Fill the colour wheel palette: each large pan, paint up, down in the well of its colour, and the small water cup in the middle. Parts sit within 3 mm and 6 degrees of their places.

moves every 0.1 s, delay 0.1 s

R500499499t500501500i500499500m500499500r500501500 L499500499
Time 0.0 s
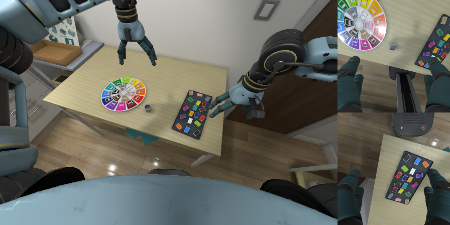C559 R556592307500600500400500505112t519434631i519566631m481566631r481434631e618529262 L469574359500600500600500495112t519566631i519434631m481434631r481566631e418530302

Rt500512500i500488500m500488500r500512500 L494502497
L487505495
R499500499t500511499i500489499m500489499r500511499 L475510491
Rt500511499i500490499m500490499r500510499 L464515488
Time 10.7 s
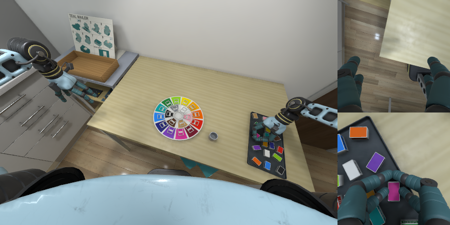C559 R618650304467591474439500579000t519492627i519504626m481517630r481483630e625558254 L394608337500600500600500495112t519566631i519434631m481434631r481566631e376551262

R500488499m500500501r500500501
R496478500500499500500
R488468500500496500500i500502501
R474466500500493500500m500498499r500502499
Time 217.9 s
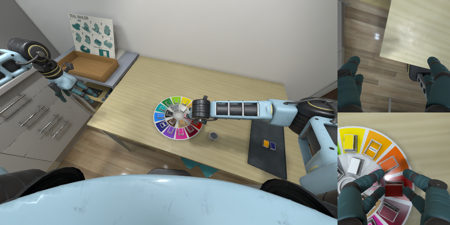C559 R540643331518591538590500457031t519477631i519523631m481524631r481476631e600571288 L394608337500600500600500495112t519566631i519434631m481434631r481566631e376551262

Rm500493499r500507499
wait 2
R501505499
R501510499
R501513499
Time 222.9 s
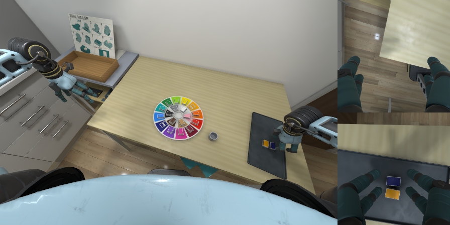C559 R637640293540591488472500404044t519470631i519530631m481530631r481470631e628554232 L394608337500600500600500495112t519566631i519434631m481434631r481566631e376551263

hold
R500501499500501500500
hold
hold
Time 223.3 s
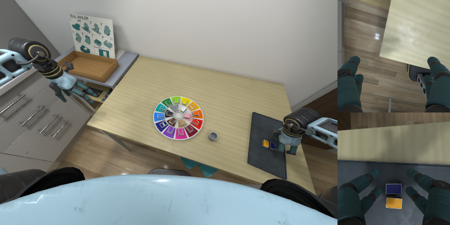C559 R640644291539591484462500407044t519470631i519530631m481530631r481470631e628555234 L394608337500600500600500495112t519566631i519434631m481434631r481566631e376551263

R499505500
R499511500
R499514500
R499513500
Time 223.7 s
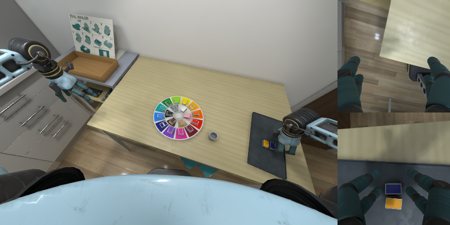C559 R640645291539591484462500407044t519470631i519530631m481530631r481470631e628556235 L394608337500600500600500495112t519566631i519434631m481434631r481566631e376551263

R499510500
R500508499
hold
hold
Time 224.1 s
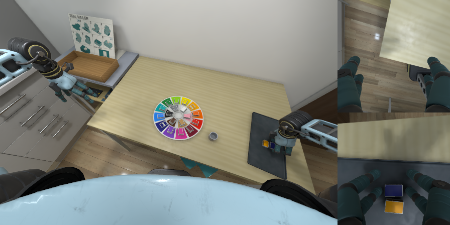C559 R640649291539591484462500407044t519470631i519530631m481530631r481470631e628557237 L394608337500600500600500495112t519566631i519434631m481434631r481566631e376551263

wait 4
R499500500
hold
hold
R499499499
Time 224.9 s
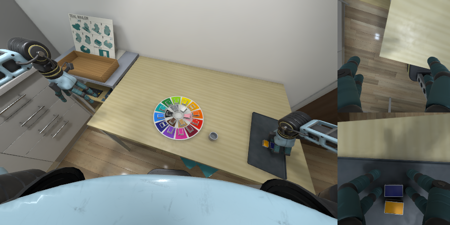C559 R640650291539591484463500407044t519470631i519530631m481530631r481470631e628557237 L394608337500600500600500495112t519566631i519434631m481434631r481566631e376551263

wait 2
Rt500505500i500495500m500495500r500505500
hold
R500500499t500505500i500495500r500505500
Rt500503499i500496499m500496499r500504499
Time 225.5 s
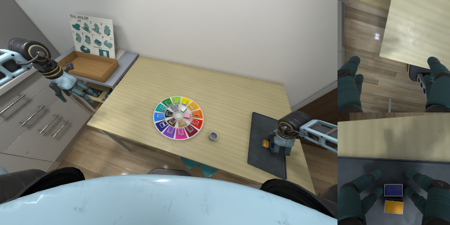C559 R640650291539591484463500407037t519473631i519527631m481527631r481473631e628557237 L394608337500600500600500495112t519566631i519434631m481434631r481566631e376551263

Rt500510497i500485496m500485496r500515496
Rt500503499i500496499m500495499r500505499
Rt500507498i500490497m500488497r500513496
Rt500496502i500506502m500500501r500500501
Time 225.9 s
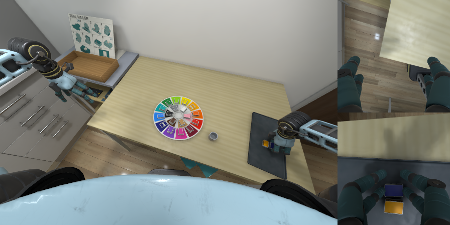C559 R640650291539591484463500407020t519481629i519517629m481524630r481476631e628557237 L394608337500600500600500495112t519566631i519434631m481434631r481566631e376551263

R500498499t500495502m500499501
R500492499
R498484500
R491474501500501500500
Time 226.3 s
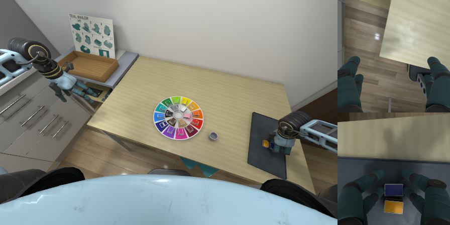C559 R640649291539591484463500407029t519477631i519522631m481525632r481475632e628557237 L394608337500600500600500495112t519566631i519434631m481434631r481566631e376551263

R481468503500502500500m500498500r500503499
R465470507500504500500
R451476510500505500500m500497499
R441484512500507500500r500503499
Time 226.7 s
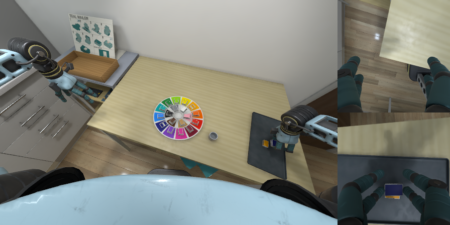C559 R634640292539591484461500408030t519476631i519523631m481525632r481475632e628555235 L394608337500600500600500495112t519566631i519434631m481434631r481566631e376551263

R437489513500507500500
R435493513500508500500e496510542
R435495513500508500500e492509547
R435496513500507500500m500496499
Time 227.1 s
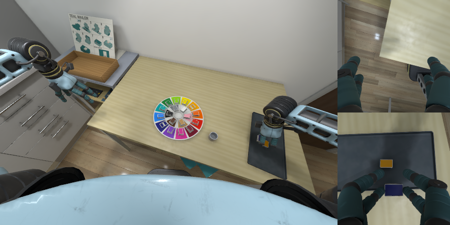C559 R614635297538591481454500411031t519476631i519523631m481525631r481476631e627558244 L394608337500600500600500495112t519566631i519434631m481434631r481566631e376551263

R435498513500507500500r500504499
R435499512500507501500
R436499512500508501500
R436499512500508501500
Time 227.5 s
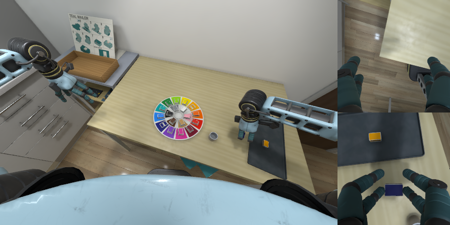C559 R592634301537590478446501416031t519476631i519523631m481524631r481476631e623562261 L394608337500600500600500495112t519566631i519434631m481434631r481566631e376551263

R435499512500508501500m500496499e467511550
R435499513500507501500
R435499513500507501500
R436500513500507501500m500495499r500505499
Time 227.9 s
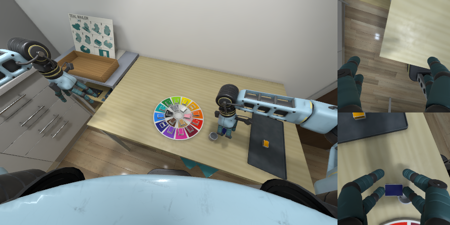C559 R570634306534590474439501421031t519476631i519523631m481524631r481476631e612566278 L394608337500600500600500495112t519566631i519434631m481434631r481566631e376551262

R435500512500508501500e453506539
R436501512500508501500e450500537
R436500513501507501500
R436501513501507501500
